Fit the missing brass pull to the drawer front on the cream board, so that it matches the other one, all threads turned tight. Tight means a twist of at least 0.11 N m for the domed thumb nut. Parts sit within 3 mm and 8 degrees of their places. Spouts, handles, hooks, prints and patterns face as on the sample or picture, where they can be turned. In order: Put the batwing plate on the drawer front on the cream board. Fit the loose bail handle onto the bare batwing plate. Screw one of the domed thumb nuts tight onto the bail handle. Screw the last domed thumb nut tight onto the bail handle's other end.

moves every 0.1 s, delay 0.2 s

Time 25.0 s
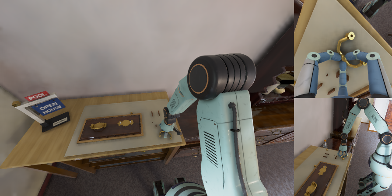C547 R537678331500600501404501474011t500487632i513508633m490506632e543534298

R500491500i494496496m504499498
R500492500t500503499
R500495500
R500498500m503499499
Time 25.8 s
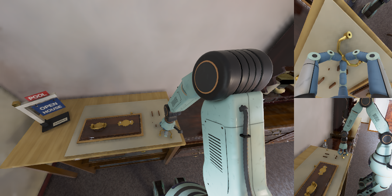C547 R537673331500600501404501474010t500487632i513507633m490506632e543531294

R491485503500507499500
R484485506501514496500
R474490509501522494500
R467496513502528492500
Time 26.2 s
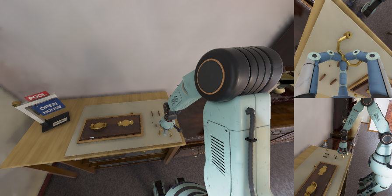C547 R534667332502600501402502481010t500487632i513507633m490506632e542528290

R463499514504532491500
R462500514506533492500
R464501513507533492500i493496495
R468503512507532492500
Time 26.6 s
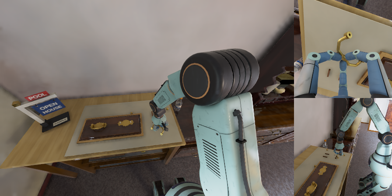C547 R520666338515599502404514523010t500487632i513508633m490506632e531532292

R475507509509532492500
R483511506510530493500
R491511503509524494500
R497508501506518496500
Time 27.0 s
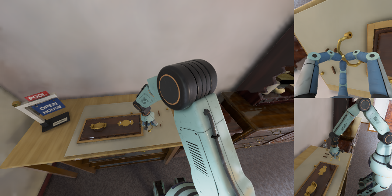C547 R507668342528596503428519567010t500487632i513508633m490506632e520540296

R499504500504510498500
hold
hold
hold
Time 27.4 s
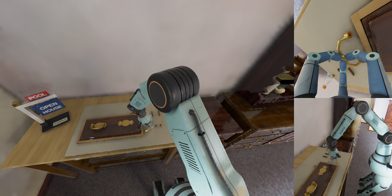C547 R506671343534594504446516582010t500487632i513508633m490506632e517543297

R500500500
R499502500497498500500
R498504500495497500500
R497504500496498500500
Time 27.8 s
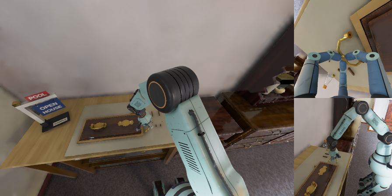C547 R506671343534594503445517581010t500487632i513508633m490506632e517544298

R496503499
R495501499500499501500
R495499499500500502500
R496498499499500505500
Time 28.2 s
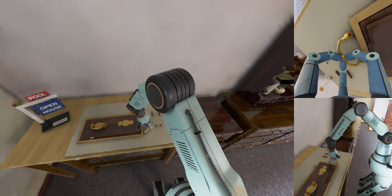C547 R504673342534594500443520580010t500487632i513508633m490506632e516545299

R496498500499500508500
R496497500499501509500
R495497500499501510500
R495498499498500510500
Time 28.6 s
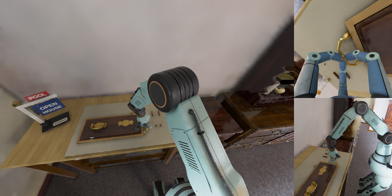C547 R502672342526597499442516580010t500487633i513508633m490505632e518544298

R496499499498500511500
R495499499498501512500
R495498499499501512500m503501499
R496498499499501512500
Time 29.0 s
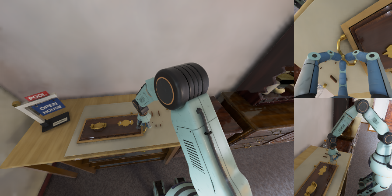C547 R500671342510599497440508580010t500487633i512507633m490505632e522541298

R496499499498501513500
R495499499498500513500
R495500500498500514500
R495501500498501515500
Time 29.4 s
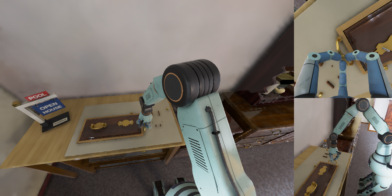C547 R497670341489599495441498580009t500487633i512507632m490505632e528538298

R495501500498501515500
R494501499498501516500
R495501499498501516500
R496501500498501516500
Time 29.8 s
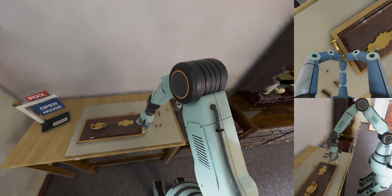C547 R495670341471595493443489581010t500487633i512508633m490506632e532539300

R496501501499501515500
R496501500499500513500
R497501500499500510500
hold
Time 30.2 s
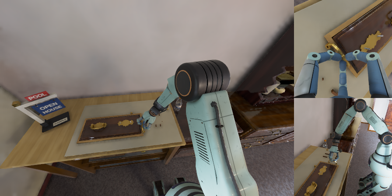C547 R493670341448585491448477583010t500487632i513508633m490505632e537542304

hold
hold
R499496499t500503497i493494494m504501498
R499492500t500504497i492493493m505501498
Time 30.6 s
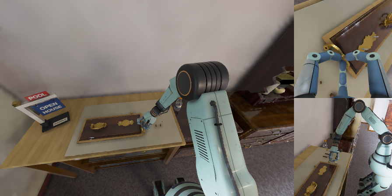C547 R492670341445583491449476583010t500487632i512508633m490505632e538543305

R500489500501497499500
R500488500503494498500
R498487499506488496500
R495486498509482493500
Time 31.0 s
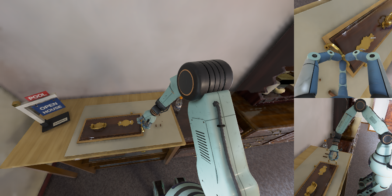C547 R492666341446584490445475580009t500487632i512508632m490505632e538540302

R489486495510479491500
R485488493511478491500
R481493491512477491500
R477497489512476491500
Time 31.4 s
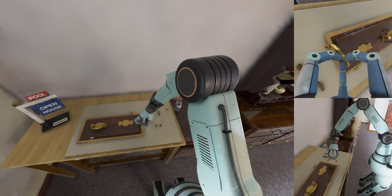C547 R488661339460591489422472555009t500487632i512508632m490505632e533535296

R476499488511476490500
R476499489511477490500
R476499489512477491500
R476499488512477491500
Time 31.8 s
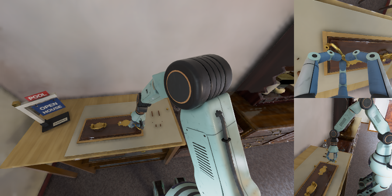C547 R478660334477597494404479519009t500487632i512508632m490505632e525533291

R478499488512476491500i493493494
R480500490511477491500
R483500491511477490500
R485500492512477490500
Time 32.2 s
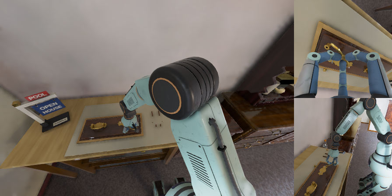C547 R469660330491599506402492481009t500487632i512508632m490505632e517533285

R487500493511478492500
R490501494510480492500
R493502496508485494500
R495502498505491497500
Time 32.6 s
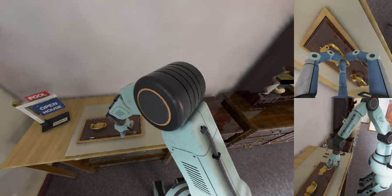C547 R463660327500598521414510450009t500487632i512508632m491505632e510533281

R498501499502496499500
hold
hold
R499500509501500500500
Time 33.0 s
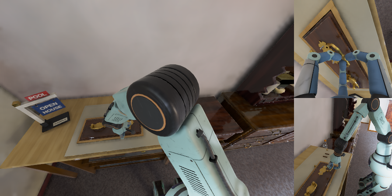C547 R462661326501597525419515443009t500487632i512508632m491505632e509534280

R498501518
R497503527502501500500
R497503531
R497506523502501500500
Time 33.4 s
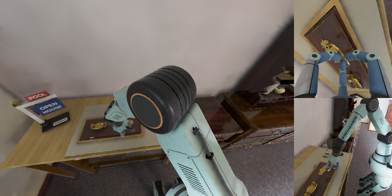C547 R461662334501596527419516444009t500487632i513508632m491505632e508536283

R498508513
R499506505
Rt500505496i494492495
hold
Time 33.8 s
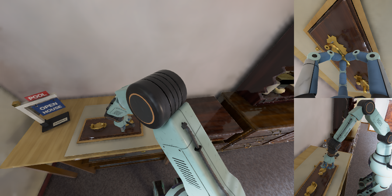C547 R460664341501596528418517445009t500487632i513508632m491505632e506540286

hold
hold
R500501500500501500500
hold
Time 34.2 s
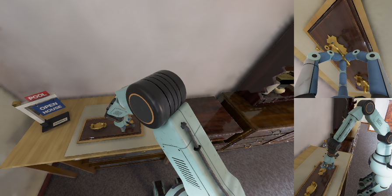C547 R460664341501596528418517445009t500487632i513507632m491505632e506540286

R501502500
R501502500
R500502500
R499501500
